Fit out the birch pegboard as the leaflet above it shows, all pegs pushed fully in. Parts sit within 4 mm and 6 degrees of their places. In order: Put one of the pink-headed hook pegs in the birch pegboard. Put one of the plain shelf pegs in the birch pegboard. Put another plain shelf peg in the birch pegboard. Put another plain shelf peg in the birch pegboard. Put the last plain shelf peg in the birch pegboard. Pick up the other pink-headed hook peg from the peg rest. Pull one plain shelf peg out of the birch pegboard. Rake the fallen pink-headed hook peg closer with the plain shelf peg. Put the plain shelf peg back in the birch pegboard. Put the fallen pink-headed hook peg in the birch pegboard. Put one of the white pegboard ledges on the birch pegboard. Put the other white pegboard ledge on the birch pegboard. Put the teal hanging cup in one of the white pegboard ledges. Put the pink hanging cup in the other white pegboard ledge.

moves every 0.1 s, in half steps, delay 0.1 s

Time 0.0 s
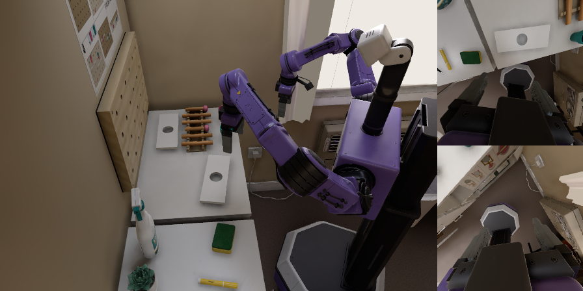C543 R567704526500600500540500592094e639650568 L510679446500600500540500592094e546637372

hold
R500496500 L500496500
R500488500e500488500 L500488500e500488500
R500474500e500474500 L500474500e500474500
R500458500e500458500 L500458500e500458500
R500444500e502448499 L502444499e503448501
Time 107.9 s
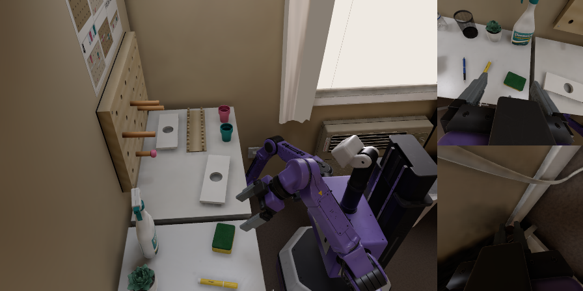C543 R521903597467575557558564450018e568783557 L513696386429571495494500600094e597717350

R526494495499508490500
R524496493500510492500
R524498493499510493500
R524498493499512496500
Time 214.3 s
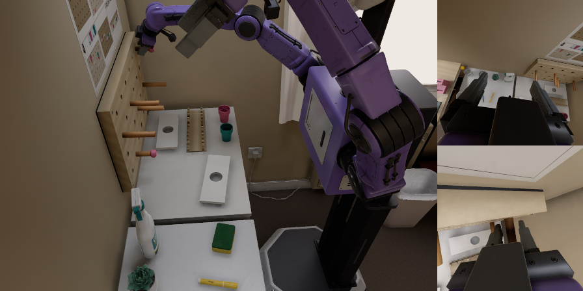C543 R418649559452577542495450586037e525605512 L483563384429571496494500600094e567584348

R509472480499498499500
R517466463497490497500
R523468447494482494500
R528486437492472489500
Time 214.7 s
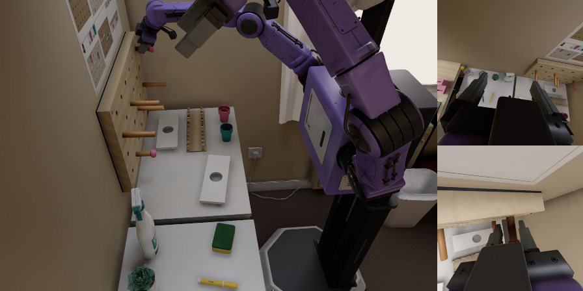C543 R420645554452578539491451587037e528601510 L483563384429571496494500600094e567584348

R528506434489464486505
R526530441489458483500
R525548448489456483500
R525564456490456482500
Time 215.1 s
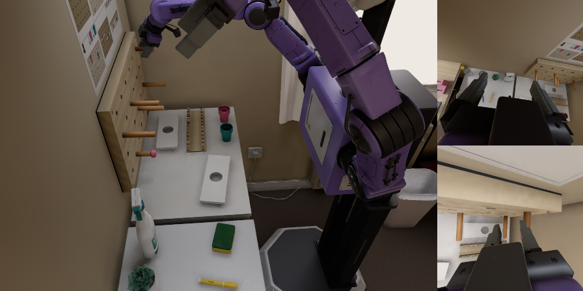C543 R424648544452584524468457585042e533596513 L483563384429571496494500600094e567584348

R524576462492456480500
R524586471493456479500
R524596479493458479500
R524602485495458480500
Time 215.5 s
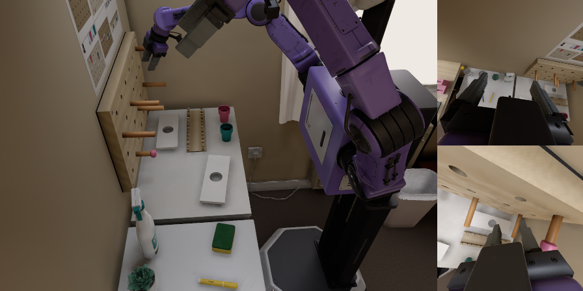C543 R428659539457589511446465577042e534597518 L483563384429571496494500600094e567584348

R524608490496458479500
R526614495499456479500
R525616497499456479500
R527618499500458480500
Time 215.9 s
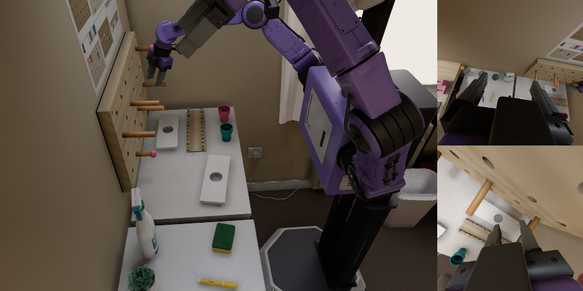C543 R432680537468595498423475559042e530606526 L483563384429571496494500600094e567584348

R528620503503458480500
R528622506504458482500
R527622507506456480500
R528622509506458480500
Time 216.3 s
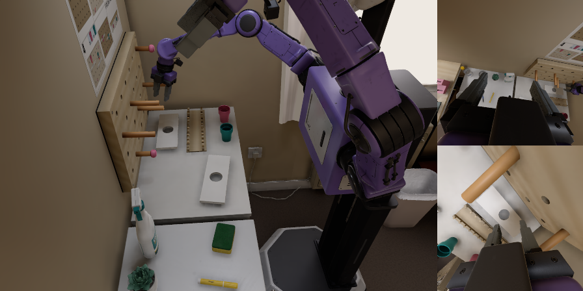C543 R437700538480598494409484537042e525616530 L483563384429571496494500600094e567584348

R528624509509458480500
R527624510510458482500
R527620510512458483500
R524610510511460486500
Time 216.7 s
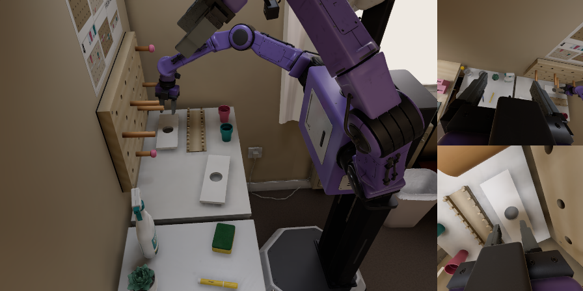C543 R441720539493600495401494513042e520629529 L483563384429571496494500600094e567584348

R523598509509466489500
R517578506509472492500
R513556504506480494500
R507532501
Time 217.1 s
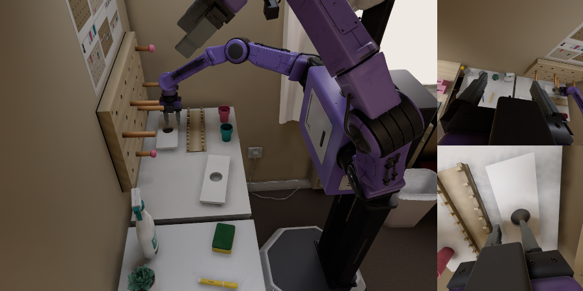C543 R444734540499600499400499497042e517637528 L483563384429571496494500600094e567584348

R503514500501496499500
hold
hold
hold
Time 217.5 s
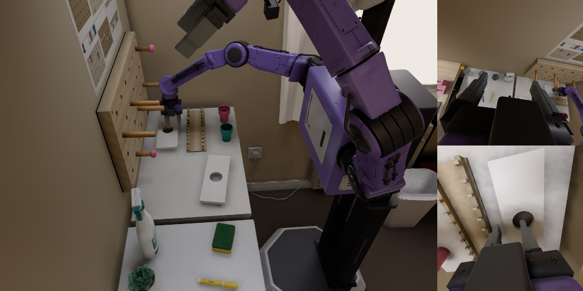C543 R445737540500600500400500493042e517640527 L483563384429571496494500600094e567584348

hold
Re505506514
Re508514526
Re514518534
Re514518531
Re515522533
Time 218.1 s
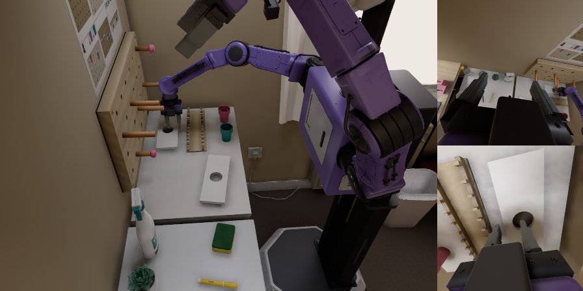C543 R445737540500600500400500493042e518642530 L483563384429571496494500600094e567584349

Re514526531
Re515530530 Le501500499
Re517530526
Re514532523
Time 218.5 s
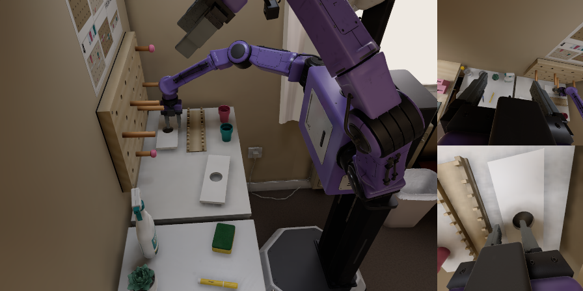C543 R445737540500600500400500493042e520646535 L483563384429571496494500600094e567584348

hold
hold
R501500501
hold
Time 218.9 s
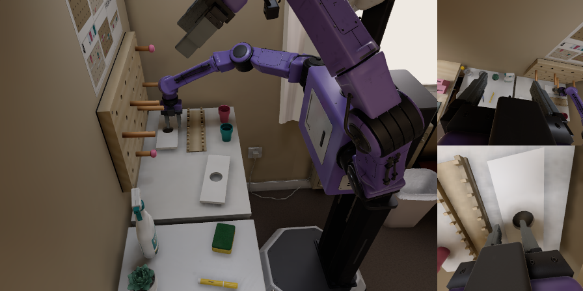C543 R445737541500600500400500494042e522650538 L483563384429571496494500600094e567584348

hold
hold
R503510500
R504522499500498500500
R504536499
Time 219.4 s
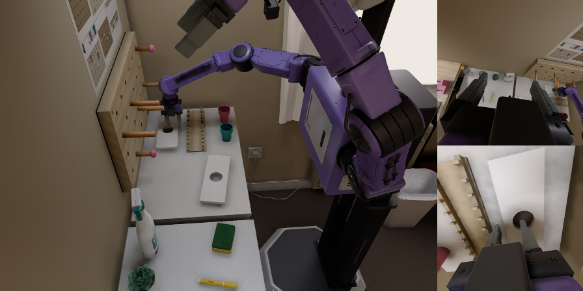C543 R445737541500600500400500494042e522650538 L483563384429571496494500600094e567584348

R503542500
R503540500
R500532500
R501522499
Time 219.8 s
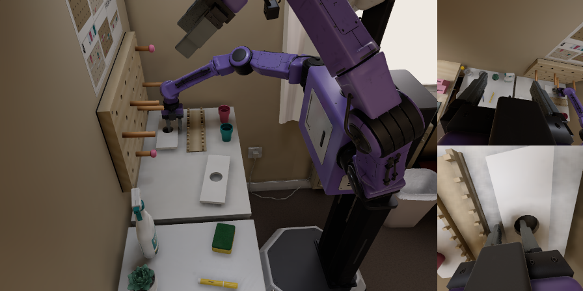C543 R445744540501600500400501493042e521654536 L483563384429571496494500600094e567584348

R500510500
hold
hold
hold
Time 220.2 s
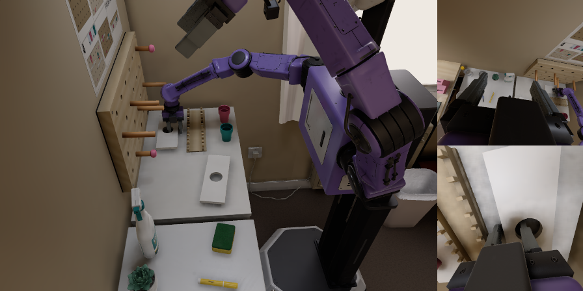C543 R445746541500600500400500493042e521655536 L483563384429571496494500600094e567584348

R500500500501500501460
R500500500500500500460
R500500500500500500460
hold
hold
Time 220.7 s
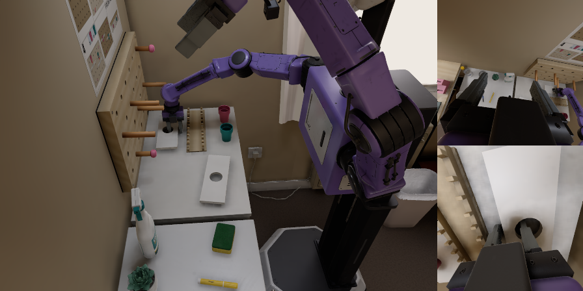C543 R445746541500600500400500493042e521655536 L483563384429571496494500600094e567584348

hold
R500500500500500500476
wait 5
R501484499
R504464499
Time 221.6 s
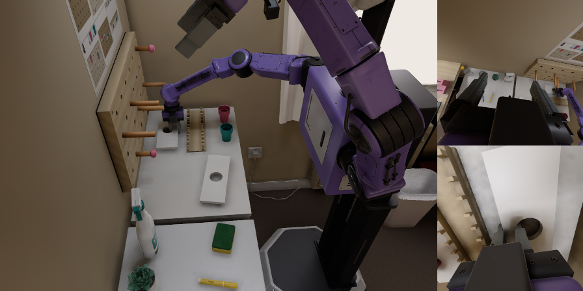C543 R445746541500600500400500493024e521655536 L483563384429571496494500600094e567584348

R517438500e524454544
R531418500500500503500e542438566
R548398501
R557386501
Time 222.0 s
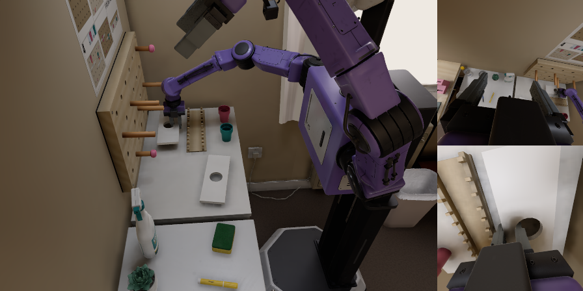C543 R449734541499600501400499493024e527646545 L483563384429571496494500600094e567583348

R562380501
R562378501
R559376498499500499500e574458553
R554374498
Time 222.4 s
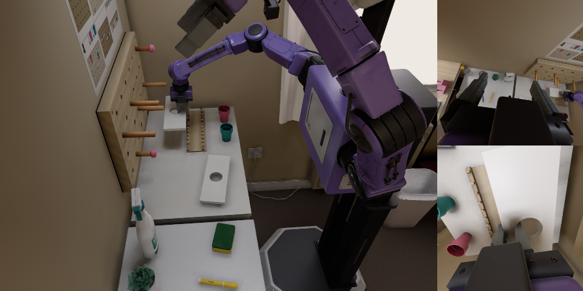C543 R458717541498600500400498493024e536637553 L483563384429571496494500600094e567583348

R545372498500502500500
R530370496
R494378491
R456392487499500501500
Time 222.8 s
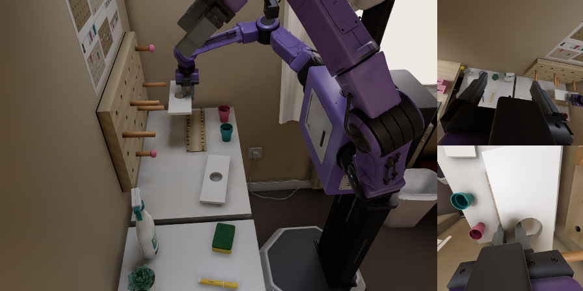C543 R465696540498600500400498494024e547632560 L483563384429571496494500600094e567584348

R414424483500500503500e431468441
R388456483e412484421
R384486485
R393504487
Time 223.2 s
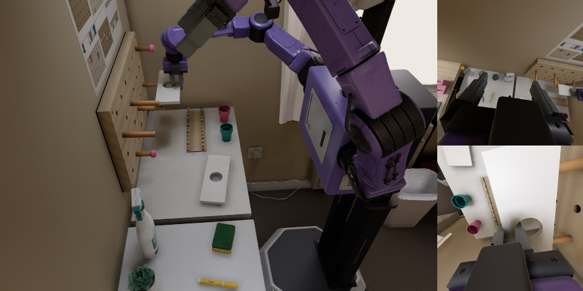C543 R449684538498600500400498494023e534626548 L483563384429570496494500600094e567584348

R417510489
R441508491
R466504494
hold
